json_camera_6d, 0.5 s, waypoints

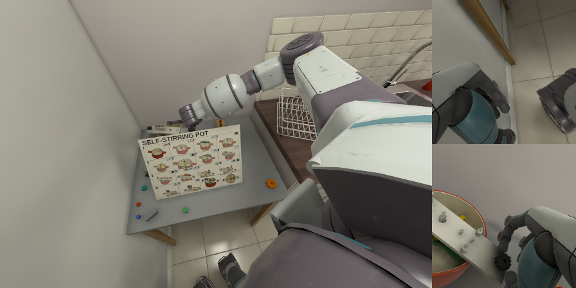R -139 -80 891, 0 59 80, -6 -80 59, 10, tips 11 36 133, 39 78 135, 9 55 87. L -200 748 643, 27 84 47, 53 28 -80, 30, tips 21 -33 153, 30 -83 154, 6 -83 155. Base. Head -36 51. Camera 1532, 0 -63 -78
{"right": {"position": [-0.139, -0.080, 0.891], "rotation": [-0.998, 0.052, -0.039, -0.065, -0.803, 0.593], "gripper": 0.010, "thumb": [0.011, 0.036, 0.133], "index": [0.039, 0.078, 0.135], "middle": [0.009, 0.055, 0.087]}, "left": {"position": [-0.200, 0.748, 0.643], "rotation": [0.805, -0.464, 0.369, 0.528, 0.278, -0.802], "gripper": 0.030, "thumb": [0.021, -0.033, 0.153], "index": [0.030, -0.083, 0.154], "middle": [0.006, -0.083, 0.155]}, "base": [0.000, 0.000, 0.000], "head": [-0.628, 0.891]}

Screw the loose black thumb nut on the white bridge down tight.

{"right": {"position": [-0.139, -0.080, 0.891], "rotation": [-0.998, 0.052, -0.038, -0.064, -0.803, 0.593], "gripper": 0.000, "thumb": [0.015, 0.045, 0.133], "index": [0.036, 0.067, 0.133], "middle": [0.009, 0.055, 0.086]}, "left": {"position": [-0.200, 0.748, 0.643], "rotation": [0.805, -0.464, 0.369, 0.528, 0.278, -0.802], "gripper": 0.030, "thumb": [0.021, -0.033, 0.153], "index": [0.030, -0.084, 0.155], "middle": [0.006, -0.083, 0.155]}, "base": [0.000, 0.000, 0.000], "head": [-0.628, 0.891]}
